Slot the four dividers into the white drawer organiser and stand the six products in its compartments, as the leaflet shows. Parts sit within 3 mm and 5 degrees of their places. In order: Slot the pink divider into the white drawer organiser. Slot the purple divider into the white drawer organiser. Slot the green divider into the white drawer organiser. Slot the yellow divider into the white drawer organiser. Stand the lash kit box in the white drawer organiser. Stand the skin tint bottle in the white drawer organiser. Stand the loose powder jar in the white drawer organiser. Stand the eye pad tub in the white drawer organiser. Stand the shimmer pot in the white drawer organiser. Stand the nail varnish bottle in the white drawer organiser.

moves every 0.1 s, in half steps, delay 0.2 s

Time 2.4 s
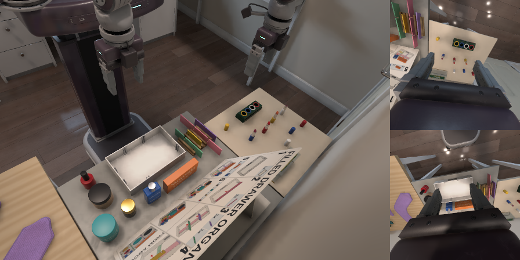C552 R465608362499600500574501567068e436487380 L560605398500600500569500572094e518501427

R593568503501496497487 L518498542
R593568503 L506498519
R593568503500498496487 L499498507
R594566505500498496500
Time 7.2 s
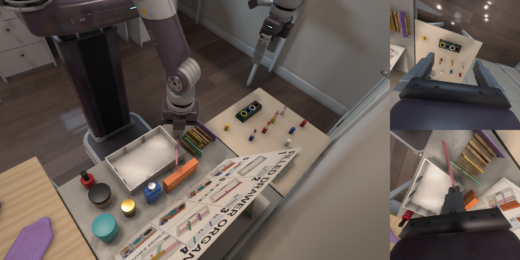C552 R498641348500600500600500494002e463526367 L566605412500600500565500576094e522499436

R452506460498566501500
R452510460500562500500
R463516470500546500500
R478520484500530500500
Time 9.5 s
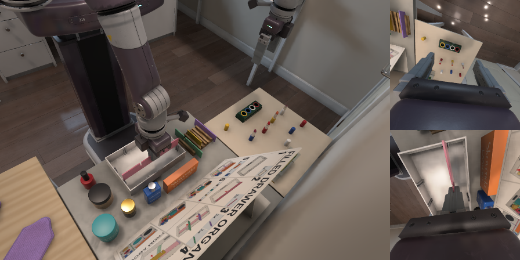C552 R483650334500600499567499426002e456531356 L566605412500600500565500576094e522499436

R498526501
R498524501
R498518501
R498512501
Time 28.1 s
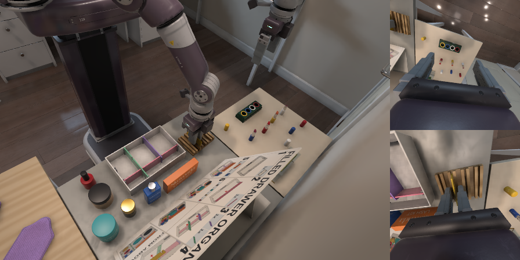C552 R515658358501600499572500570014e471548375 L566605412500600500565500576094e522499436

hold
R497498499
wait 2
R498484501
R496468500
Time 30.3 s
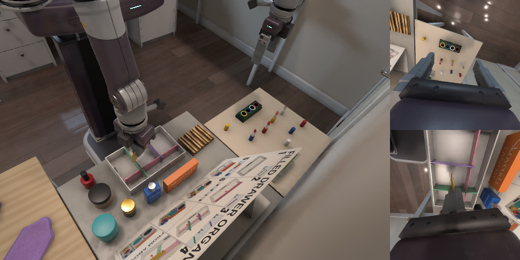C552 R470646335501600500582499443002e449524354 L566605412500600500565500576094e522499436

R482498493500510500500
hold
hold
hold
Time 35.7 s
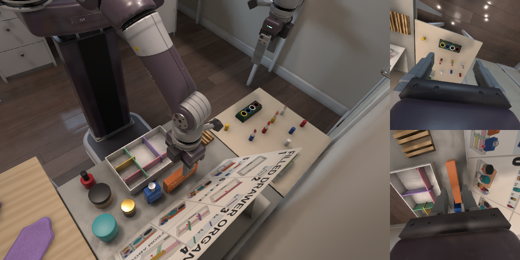C552 R503643323499600499566500425034e461541356 L566605412500600500565500576094e522499436

R498536501
R499542498
R498538501
R498526501
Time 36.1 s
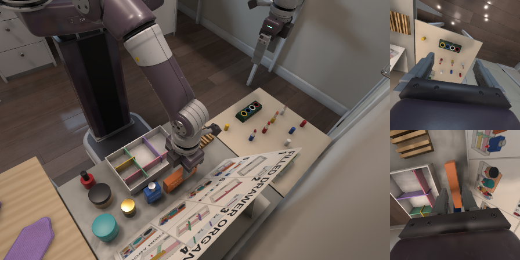C552 R503649323500600500567500426034e461545356 L566605412500600500565500576094e522499436

R496512502
R496502502500500500466
hold
hold
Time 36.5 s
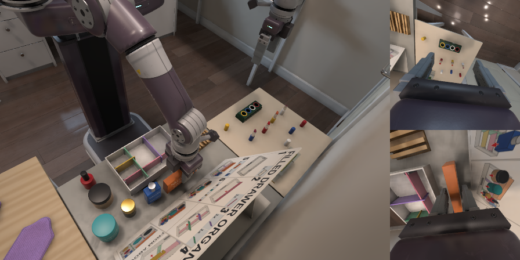C552 R503655323500600500567500426033e461551356 L566605412500600500565500576094e522499436

hold
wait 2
R497486499
R496470502
R493444505
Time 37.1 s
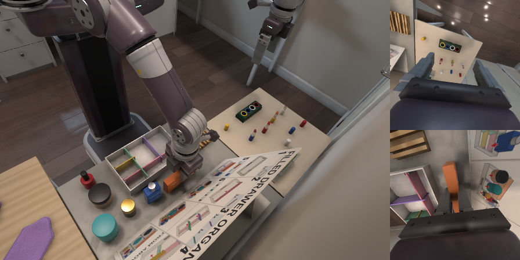C552 R503654323500600500567500426019e461552356 L566605412500600500565500576094e522499436

R488426507
R477430517
R464448529
R452474540
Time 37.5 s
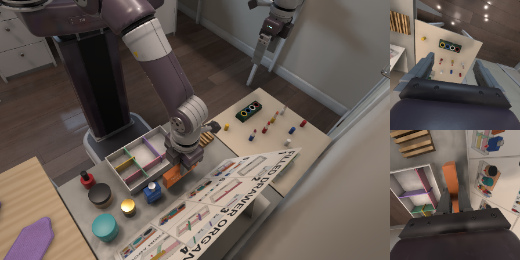C552 R503644324501600499567499426019e460540356 L566605412500600500565500576094e522499436

R447498545
R458514534
R476518519
hold
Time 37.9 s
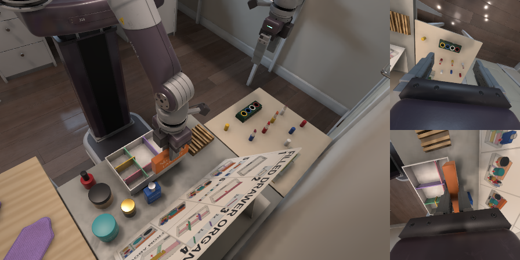C552 R494638331501600499567499426019e457527359 L566605412500600500565500576094e522499436

R494502502
hold
hold
R498508501498500501500
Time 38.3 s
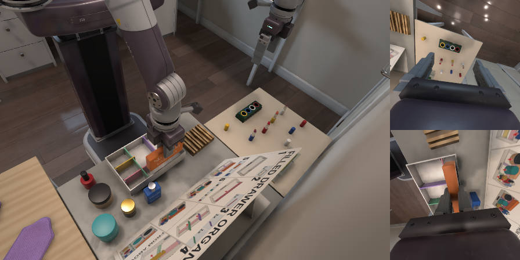C552 R491640334500600500567500426019e457527359 L566605412500600500565500576094e522499436

R500520500
R500530500
R498536501
R498536501
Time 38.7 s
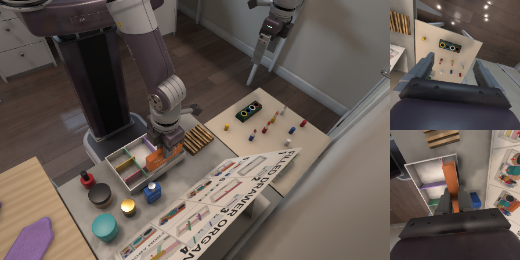C552 R491643334500600499567500426019e458529359 L566605412500600500565500576094e522499436

R498532501
R498524501
R498516501
hold
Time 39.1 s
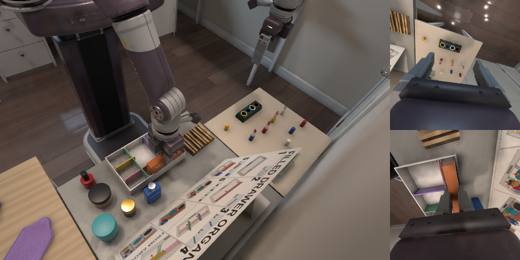C552 R491651334499600499567500426019e459536358 L566605412500600500565500576094e522499436

R497500499
hold
hold
R498500501498500501512
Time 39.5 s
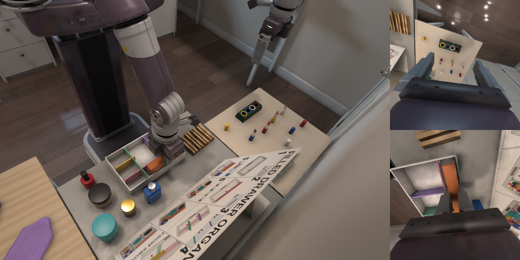C552 R491653334500600500567500426019e459538358 L566605412500600500565500576094e522499436

hold
hold
hold
R496492500
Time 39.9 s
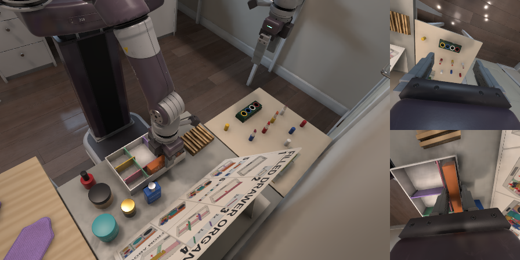C552 R491653334500600499567500426031e459538358 L566605412500600500565500576094e522499436

R496480500
R495464493
R492450482
R487446455500504500505
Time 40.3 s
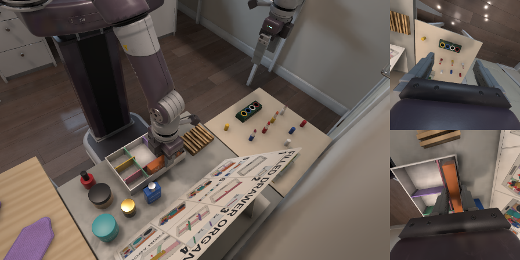C552 R491652334500600499567499426031e459536358 L566605412500600500565500576094e522499436

R480452428500508500500
R475460413500508500503
R475472417500508500500
R479480433500508500500
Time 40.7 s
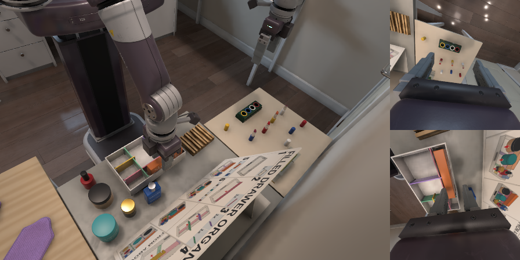C552 R488641324500600499565499424036e455529354 L566605412500600500565500576094e522499436

R486488458
R492492477
hold
hold
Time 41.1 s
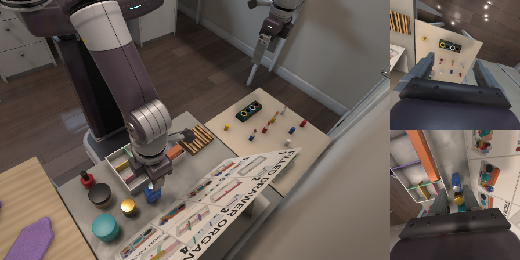C552 R484636309500600499561499421040e450531347 L566605411500600500565500576094e522499436

hold
hold
hold
hold
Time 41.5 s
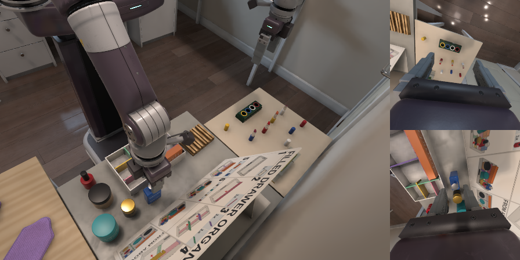C552 R484636308500600499561499421040e450531347 L566605412500600500565500576094e522499436

hold
R498510501500502500500
R498522501502504499500
R496538502502504499500
R496548500
R497548499 L498498501
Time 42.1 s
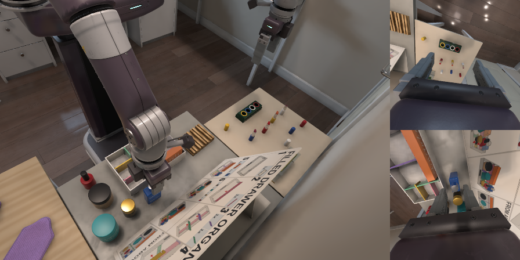C552 R484640308500600500560500420040e450533347 L566605412500600500565500576094e522499436

R498544501
R497536503
R497528503
R498514501
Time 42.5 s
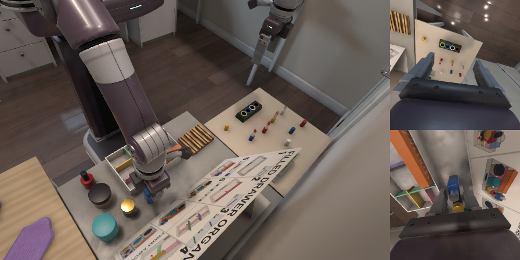C552 R484651308500600500559500419040e451543345 L566605412500600500565500576094e522499436

R498502501499500498460
hold
hold
hold
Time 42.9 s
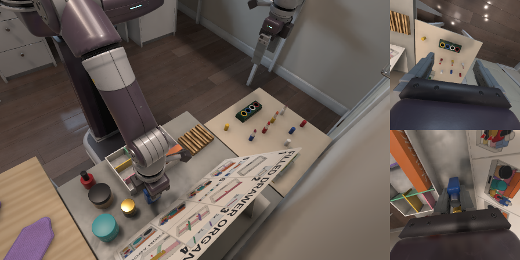C552 R484653308500600500559500419025e451546345 L566605412500600500565500576094e522499436

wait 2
R498484501
R496468502
R487446510
R474434520
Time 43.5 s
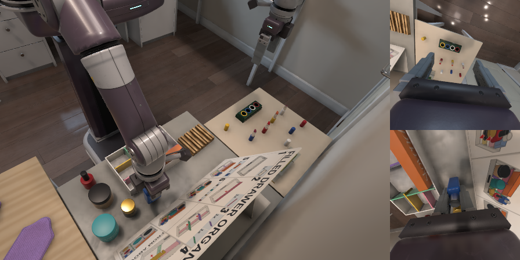C552 R484651308501600500559499419025e451545345 L566605412500600500565500576094e522499436

R459446531501492502500e488424507 Le502504499
R446466541501486502500
R452484536501488502500
R467496525501492502500
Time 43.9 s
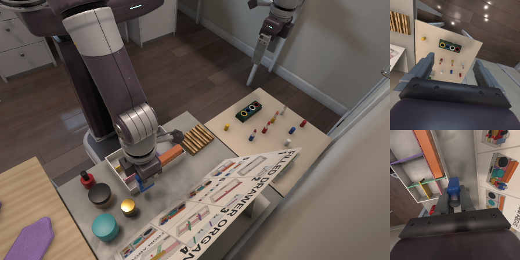C552 R478640314501600499563499422025e449530347 L566605412500600500565500576094e522499436

R484500513
hold
R496498502
R496498502
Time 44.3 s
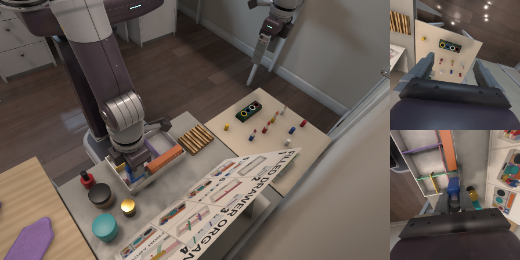C552 R472639318500600499566500425025e446524348 L566605412500600500565500576094e522500436

R496500502
R496508502
R496520502502498499500
R498530501
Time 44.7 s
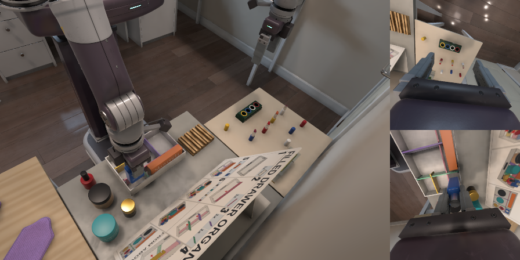C552 R472640318500600499566500425025e446524348 L566605412500600500565500576094e522500436

R500536500
R498536501
R498532501
R498524501
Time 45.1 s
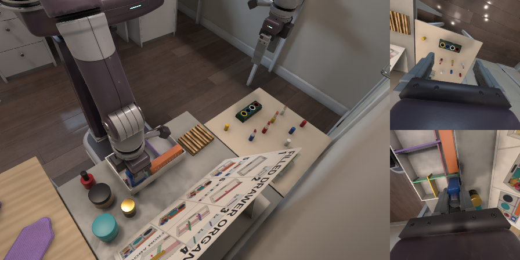C552 R472647318500600501567501426025e447530346 L566605412500600500565500576094e522500436

R498514501
R496506502
hold
hold
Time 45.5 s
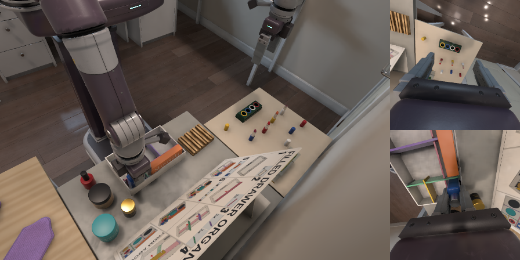C552 R472652318500600500567500426025e448535346 L566605412500600500565500576094e522499436

R498502501500500500511
hold
hold
hold
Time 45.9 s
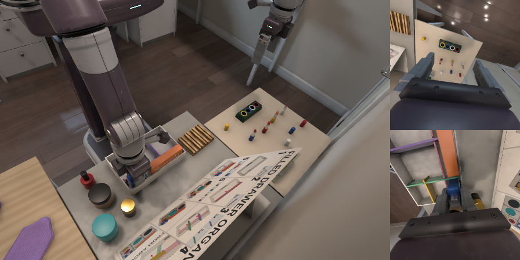C552 R472652318500600500567500426036e448535346 L566605412500600500565500576094e522500436

R498494501
R498484501
R498470501
R496452500
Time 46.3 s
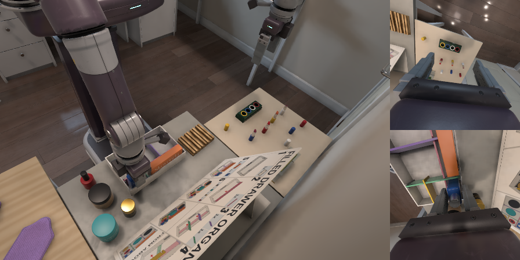C552 R472652318500600500567500426036e448535346 L566605412500600500565500576094e522500436

R490442498500502500509
R470448487500510500500
R449462474500522500520
R435480465501542502500
